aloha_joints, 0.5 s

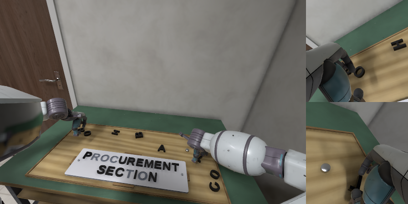R joints 131 78 -131 117 45 -75 105, 607 -524 26, 1 0 -100, 59 -80 0, 24, tips 24 28 133, 25 88 135, 9 55 79. L joints 104 56 -88 115 52 -71 66, 723 205 115, 0 0 -100, -100 -1 0, 28, tips 24 -24 134, 25 -92 135, 9 -54 93. Torso joints 498. Base. Camera 28 -204 689, 89 -4 -46, -2 -100 5
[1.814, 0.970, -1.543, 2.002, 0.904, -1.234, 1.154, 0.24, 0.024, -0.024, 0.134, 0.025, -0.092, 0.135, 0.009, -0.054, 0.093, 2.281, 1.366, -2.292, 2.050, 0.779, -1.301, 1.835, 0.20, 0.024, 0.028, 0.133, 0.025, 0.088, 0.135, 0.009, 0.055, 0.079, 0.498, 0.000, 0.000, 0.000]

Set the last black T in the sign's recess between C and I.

[1.815, 0.970, -1.542, 2.002, 0.905, -1.235, 1.154, 0.24, 0.024, -0.024, 0.134, 0.024, -0.091, 0.135, 0.009, -0.054, 0.093, 2.173, 1.493, -2.104, 2.164, 0.764, -1.086, 1.355, 0.07, 0.025, 0.033, 0.132, 0.026, 0.083, 0.133, 0.009, 0.056, 0.079, 0.498, 0.000, 0.000, 0.000]
